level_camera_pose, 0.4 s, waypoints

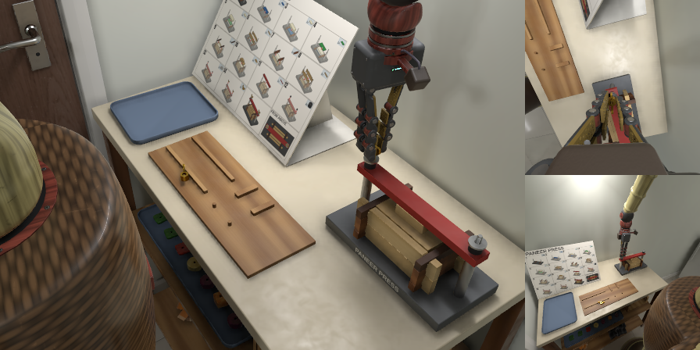R 182 558 723, 1 100 0, 93 -1 37, 15. Camera 732, 0 66 75, 100 0 0
R546640431501600500593499537015

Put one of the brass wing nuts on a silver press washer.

R545641431501600500593499537010
